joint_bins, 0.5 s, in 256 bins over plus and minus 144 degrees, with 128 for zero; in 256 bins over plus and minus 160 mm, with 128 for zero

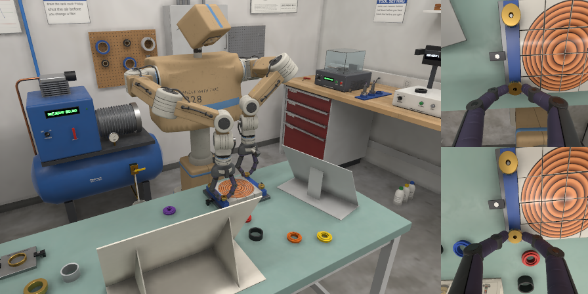R joints 88 -2 -110 67 -71 5 75, 418 -85 59, 0 0 -100, 9 100 0, 20, tips 0 -18 146, 0 19 146. L joints 104 -3 -130 108 -47 2 -72, 303 93 60, 0 0 -100, 2 -100 0, 20, tips 0 20 145, 0 -17 146. Torso joints 614. Base. Camera 1322 -545 728, -81 41 -41, 45 89 -1

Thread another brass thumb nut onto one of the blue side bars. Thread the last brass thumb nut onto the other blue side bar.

128 128 128 128 128 128 182 11 128 128 128 128 128 128 127 128 129 127 127 128 73 11 128 128 128 128 128 128 128 128 128 128
